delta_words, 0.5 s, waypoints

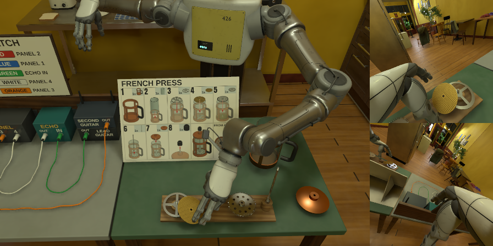R -346 478 1008, 0 100 0, -30 0 -95, 104, tips 9 -10 133, 25 112 135, 7 113 135, -11 113 131. L 37 729 465, -35 94 5, 19 2 98, 101, tips 9 7 133, 26 -109 135, 7 -109 135, -11 -43 71. Base. Camera 803, -1 67 74, 100 2 0

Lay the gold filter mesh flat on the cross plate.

R right 0 L left 11 near 2 cw 1 tipleft 2 close 1t500500500i500500500r500500500 B500500500
